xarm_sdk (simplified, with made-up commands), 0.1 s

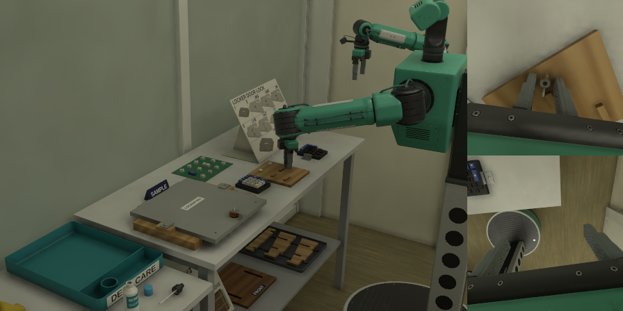R 434 -430 1187, 0 1 -100, 0 -100 -1, 110. L 577 34 887, 0 0 -100, -67 74 0, 27. Base. Camera -286 2186 1887, 43 -82 -38, -89 -46 0
right.set_servo_cartesian([434.3, -429.7, 1186.9, -179.6, -0.2, 0.0])
right.set_gripper_position(850)
left.set_servo_cartesian([577.5, 34.4, 886.7, 179.9, 0.2, -137.6])
left.set_gripper_position(208)
base.move(0.0, 0.0, 0.0)

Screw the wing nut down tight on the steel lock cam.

left.set_servo_cartesian([577.5, 34.3, 884.1, 180.0, 0.2, -137.7])
